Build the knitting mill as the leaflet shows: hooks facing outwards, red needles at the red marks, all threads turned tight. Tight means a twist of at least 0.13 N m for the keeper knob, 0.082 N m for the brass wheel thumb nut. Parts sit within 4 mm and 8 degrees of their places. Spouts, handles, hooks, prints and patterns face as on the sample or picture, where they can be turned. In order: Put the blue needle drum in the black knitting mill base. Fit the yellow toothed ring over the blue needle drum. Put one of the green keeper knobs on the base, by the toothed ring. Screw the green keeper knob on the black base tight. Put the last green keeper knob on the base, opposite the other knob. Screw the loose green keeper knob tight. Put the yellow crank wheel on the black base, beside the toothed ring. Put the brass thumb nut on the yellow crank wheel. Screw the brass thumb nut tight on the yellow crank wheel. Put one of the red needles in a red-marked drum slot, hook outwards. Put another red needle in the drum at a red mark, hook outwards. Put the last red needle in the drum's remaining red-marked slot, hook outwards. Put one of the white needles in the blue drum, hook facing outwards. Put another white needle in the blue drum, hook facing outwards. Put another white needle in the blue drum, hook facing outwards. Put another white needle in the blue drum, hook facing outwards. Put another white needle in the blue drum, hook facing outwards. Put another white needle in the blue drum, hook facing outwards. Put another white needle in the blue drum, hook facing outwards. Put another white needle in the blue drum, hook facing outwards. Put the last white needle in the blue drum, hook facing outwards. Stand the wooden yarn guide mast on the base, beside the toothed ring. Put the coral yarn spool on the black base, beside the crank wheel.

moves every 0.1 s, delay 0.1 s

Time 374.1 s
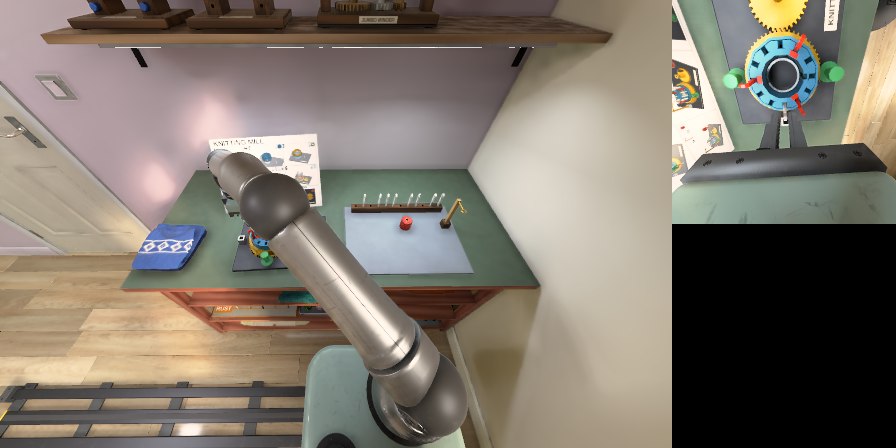C550 R424643377500600500511500401012e477557309 E500550

R554491522499478500500
R557499523499476500500
R558500523500476500500
R557500523500476500500
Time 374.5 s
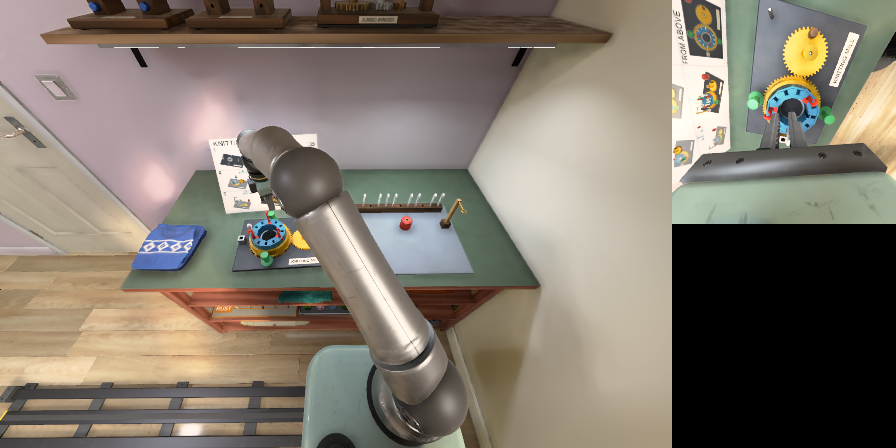C550 R445636386500600500542500409012e489549312 E500550

R558500524500475500505
R558500524500475500500
R558500523500476499500
R557500523500476499500
